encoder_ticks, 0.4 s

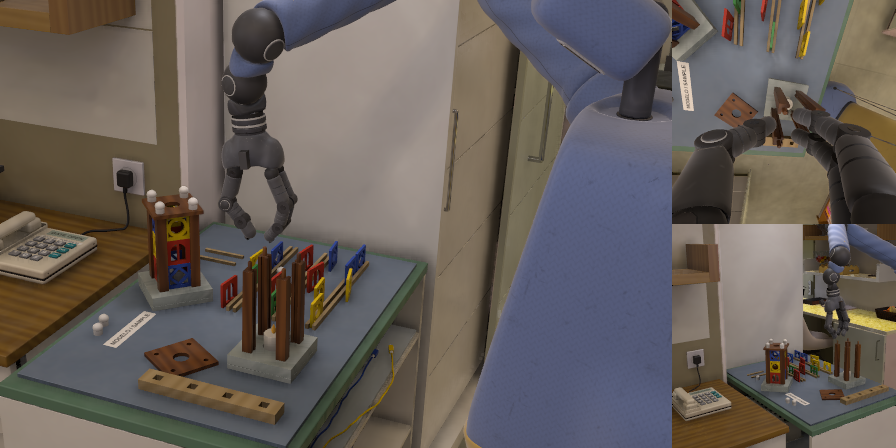R joints 123 21 -120 106 -67 33 -31, 699 -52 259, -14 0 -99, -92 -37 13, 20, tips 0 -22 176, 15 21 178, -15 21 178. Torso joints 650. Base. Camera -288 1128 930, 53 -75 -39, -81 -58 4
3449,2291,683,3251,1285,2422,1698,20,0,-22,176,15,21,178,-15,21,178,650,0,0,2048

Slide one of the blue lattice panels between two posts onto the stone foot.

3450,2415,610,3304,1339,2358,1484,20,0,-22,177,15,21,178,-15,21,178,650,0,0,2048
